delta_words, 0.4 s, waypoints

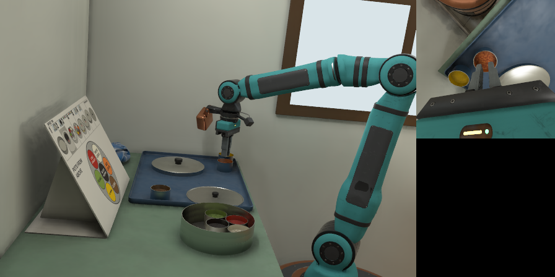R 107 441 1616, 0 100 0, -44 0 -90, 14. Camera 511, 2 24 97, 100 -10 0

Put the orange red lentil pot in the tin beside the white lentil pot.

R right 1 down 16 near 2 tipaway 0
